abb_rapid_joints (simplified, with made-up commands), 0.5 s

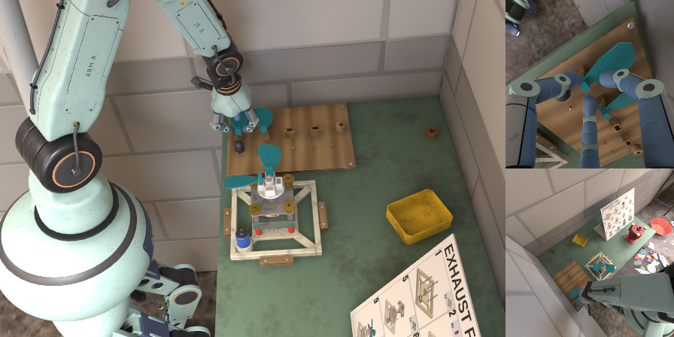R joints -24 21 131 17 15 -8, 324 190 48, 5 16 -99, 96 27 9, 28, tips 0 -22 146, 19 11 146, -19 11 147. Torso joints 275. Base. Camera 215 -779 1035, 8 64 -77, 96 -25 -10
MoveAbsJ [-24.0,20.6,131.1,16.6,15.1,-8.0], v10, fine, tool0;
g_MoveTo 27.9;
Set_thumb [0.0,-22.3,146.2];
Set_index [18.7,10.7,146.3];
Set_middle [-19.0,11.1,146.7];
Set_torso [274.6];
Set_base [0.0,0.0,0.0];

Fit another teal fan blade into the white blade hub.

MoveAbsJ [-23.9,22.2,131.3,18.8,13.4,-10.4], v20, fine, tool0;
g_MoveTo 23.5;
Set_thumb [0.0,-18.3,146.2];
Set_index [15.8,9.1,146.2];
Set_middle [-15.0,8.1,146.7];
Set_base [0.0,0.1,0.0];
